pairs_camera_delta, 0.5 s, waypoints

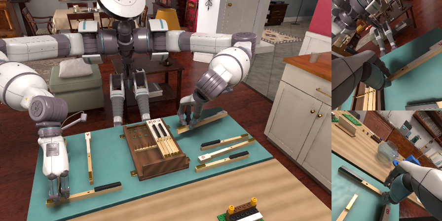R -321 244 697, -7 88 47, 30 47 -83, 21, tips 22 38 154, 30 79 155, 5 78 155. L 102 58 962, -5 89 45, 55 40 -74, 7, tips 22 -45 154, 30 -71 156, 6 -72 155. Base. Camera 651, 1 -84 -54

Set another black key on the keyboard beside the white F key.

R: position x=+0 y=+0 z=+0 grip=+1 thumb thumb_x=+0 thumb_y=+0 thumb_z=+0 index index_x=+0 index_y=+0 index_z=+0 middle middle_x=+0 middle_y=+0 middle_z=+0 | L: position x=-56 y=+3 z=-65 rotation rx=-8.8 ry=-30.1 rz=-15.4 grip=-7 thumb thumb_x=+0 thumb_y=-20 thumb_z=-7 index index_x=-1 index_y=+12 index_z=-4 middle middle_x=+0 middle_y=+7 middle_z=-3 | base forward=+0 left=+0 turn_left=+0.0
